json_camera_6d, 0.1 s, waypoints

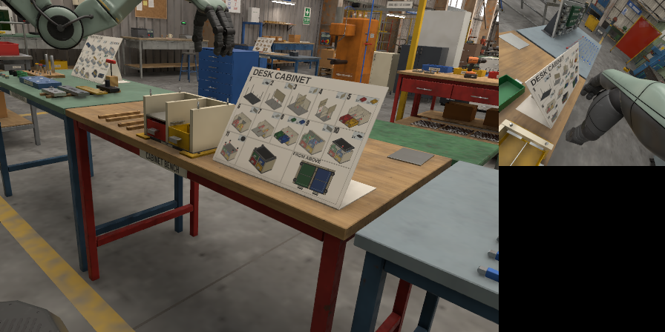R -99 -316 1007, -2 92 39, 75 27 -61, 90, tips 20 2 149, 27 111 150, 6 111 150, -16 111 145. Base. Camera 1233, 6 -94 -34
{"arm": {"position": [-0.099, -0.316, 1.007], "rotation": [0.666, -0.281, 0.691, 0.746, 0.271, -0.609], "gripper": 0.090, "thumb": [0.020, 0.002, 0.149], "index": [0.027, 0.111, 0.150], "middle": [0.006, 0.111, 0.150], "ring": [-0.016, 0.111, 0.145]}, "base": [0.000, 0.000, 0.000]}

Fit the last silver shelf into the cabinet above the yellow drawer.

{"arm": {"position": [-0.099, -0.315, 1.007], "rotation": [0.666, -0.280, 0.691, 0.746, 0.272, -0.608], "gripper": 0.089, "thumb": [0.020, 0.002, 0.149], "index": [0.027, 0.111, 0.150], "middle": [0.006, 0.111, 0.150], "ring": [-0.016, 0.111, 0.145]}, "base": [0.029, 0.000, 0.006]}
